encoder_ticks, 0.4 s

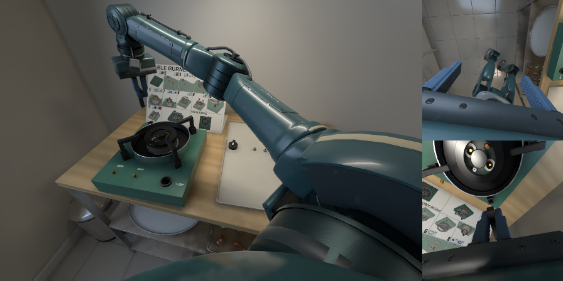R joints 97 20 -71 45 75 -100 -152, 652 -218 1104, 18 -1 -98, 8 100 1, 11. L joints 156 57 -116 116 -47 104 -105, 312 252 1209, 0 0 -100, 34 -94 0, 110. Torso joints 395. Base. Head -41 40. Camera 96 -55 1332, 58 -50 -64, -65 -76 0
3153,2272,1236,2556,2900,909,318,11,3819,2698,723,3362,1510,3230,858,110,395,0,0,2048,1583,2502

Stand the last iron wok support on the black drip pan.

3153,2275,1237,2563,2900,908,321,0,3821,2699,724,3365,1511,3230,859,110,395,24,12,2018,1583,2502
